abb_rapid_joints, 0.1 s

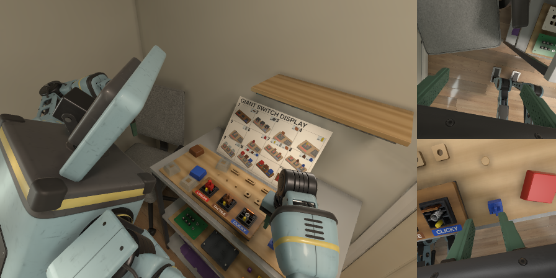R joints 144 81 -96 112 99 -102 32, 431 -441 96, 0 1 -100, 0 -100 -1, 38. L joints 145 71 -89 129 109 -101 61, 383 309 122, 0 0 -100, 0 -100 0, 110. Torso joints 297. Base. Camera 58 -479 658, 61 52 -60, 67 -74 5
T_ROB_R: MoveAbsJ [144.0,80.8,-95.6,112.1,98.6,-101.7,32.1], vmax, fine, tool0;
T_ROB_R: g_MoveTo 37.5;
T_ROB_L: MoveAbsJ [144.6,70.7,-88.9,129.4,108.5,-101.2,60.7], vmax, fine, tool0;
T_ROB_L: g_MoveTo 110.0;
Set_torso [296.7];
Set_base [0.0,0.0,0.0];

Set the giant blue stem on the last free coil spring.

T_ROB_R: MoveAbsJ [142.5,82.5,-96.0,111.2,96.7,-100.6,29.2], vmax, fine, tool0;
Set_base [-0.1,0.0,0.0];
